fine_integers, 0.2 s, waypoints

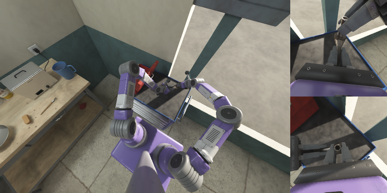R 620 37 190, 30 46 -84, 85 -53 1, 21. L 568 76 148, 69 -48 -54, -57 -82 0, 15. Camera 23 34 953, 37 24 -90, 54 -84 0
61979,3663,18995,-24276,-13445,-7306,2141,56843,7589,14850,24102,-7584,13260,1455

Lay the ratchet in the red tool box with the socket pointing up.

61865,3696,18993,-24260,-13382,-7169,5541,56786,7693,14744,24166,-7558,13211,0
